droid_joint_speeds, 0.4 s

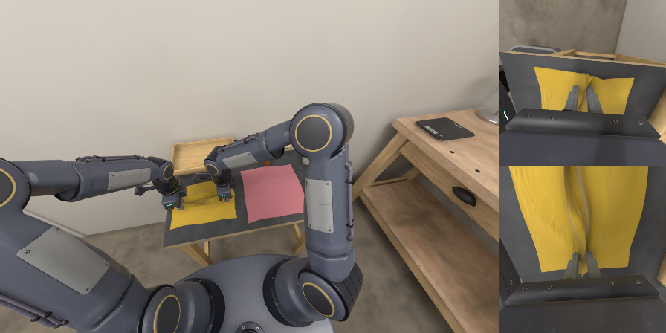R joints -28 43 9 101 -29 52 -34, 402 22 13, 0 0 -100, 100 2 0, 14. L joints -2 24 3 116 -30 46 -62, 397 202 13, 0 0 -100, 100 2 0, 15. Torso joints 449. Base. Head -10 50. Camera 47 -13 618, 63 -11 -77, -17 -98 0

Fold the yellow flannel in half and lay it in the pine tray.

[-0.01, -0.01, 0.00, 0.00, 0.00, 0.01, 0.00, 0.85, 0.00, -0.01, 0.00, 0.01, 0.00, 0.01, 0.00, 0.87, 0.001, 0.000, 0.000, 0.000, 0.00, 0.00]
